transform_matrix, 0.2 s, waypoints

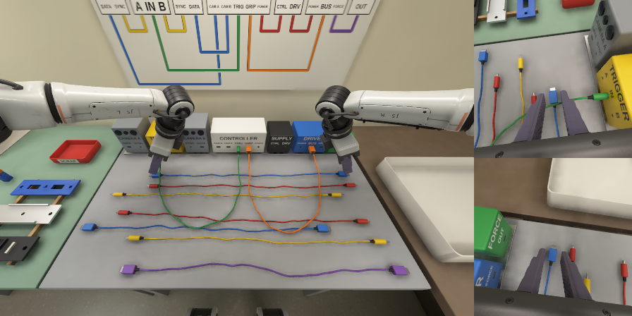R 517 -352 54, 0 -50 -87, -100 0 0, 30. L 512 266 57, -1 50 -87, 100 3 0, 30. Base. Head 0 48. Camera 149 0 497, 67 0 -74, 0 -100 0
right matrix: -0.004 -1.000 -0.003 0.517 -0.866 0.005 -0.501 -0.352 0.501 0.001 -0.866 0.054; gripper: 0.030
left matrix: -0.025 1.000 -0.009 0.512 0.866 0.026 0.499 0.266 0.499 0.005 -0.866 0.057; gripper: 0.030
base: 0.000 0.000 0.000
head: 0.001 0.837

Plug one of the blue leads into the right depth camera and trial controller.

right matrix: -0.028 -0.999 -0.017 0.516 -0.865 0.033 -0.501 -0.358 0.501 0.001 -0.866 0.039
left matrix: -0.013 1.000 -0.013 0.511 0.866 0.018 0.500 0.271 0.500 -0.005 -0.866 0.040
head: 0.002 0.837
